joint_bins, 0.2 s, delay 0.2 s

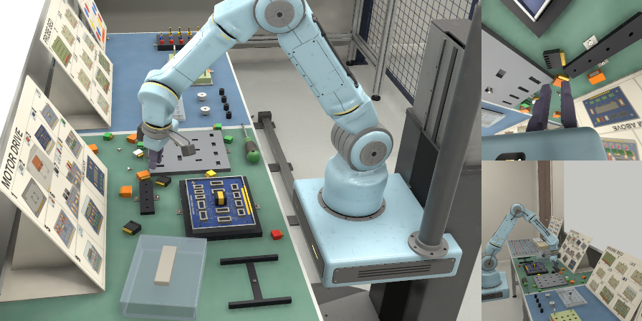R joints -8 29 -19 113 0 38 3, 539 -67 60, 12 -8 -99, 49 87 -1, 17. Torso joints 420. Base. Camera 558 1150 852, -15 -83 -54, -99 16 4

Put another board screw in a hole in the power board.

141 149 139 85 95 185 71 59 128 128 128 128
